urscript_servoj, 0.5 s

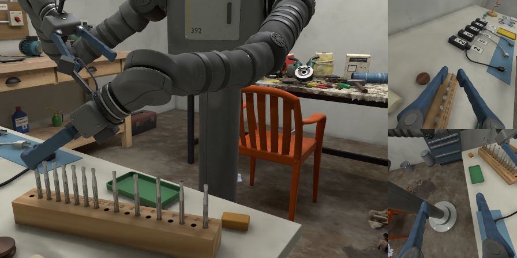R joints 17 52 6 125 -112 118 -71, 386 -239 252, 5 75 -66, 98 -16 -12, 124. L joints 66 0 -49 36 110 -68 136, 747 -106 132, 22 -80 -56, -96 -26 0, 25. Camera 1197 368 367, -89 -35 -30, -36 93 0
servoj([0.2921, 0.9153, 0.1123, 2.1734, -1.9486, 2.0538, -1.2322]) # right
rq_move(0) # right
servoj([1.1575, 0.0041, -0.8598, 0.6240, 1.9166, -1.1821, 2.3732]) # left
rq_move(205) # left

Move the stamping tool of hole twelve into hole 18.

servoj([1.1488, 0.1885, -0.8450, 0.7647, 2.0521, -1.3475, 2.4017]) # left
